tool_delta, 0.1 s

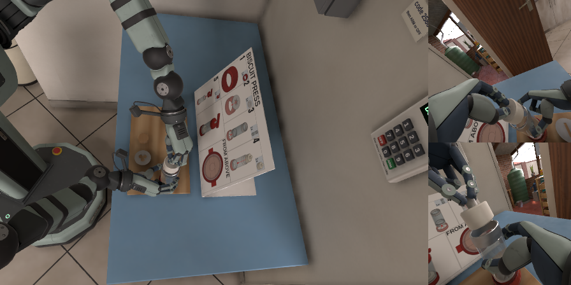R 30 825 295, 70 34 63, 67 0 -74, 47, tips 13 9 105, 20 68 105, 5 69 105, -8 35 47. L 31 717 299, -11 98 -19, -58 10 81, 5, tips 11 -30 104, 20 -42 104, 6 -52 106, -9 -36 47. Base. Camera 917, 18 88 44, 98 -20 0

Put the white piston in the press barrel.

R499500500500500500485t502537490i498481496m499482495r500500500 L500500502498494500495t502487496i499502499m499514493r500500500 B500500500
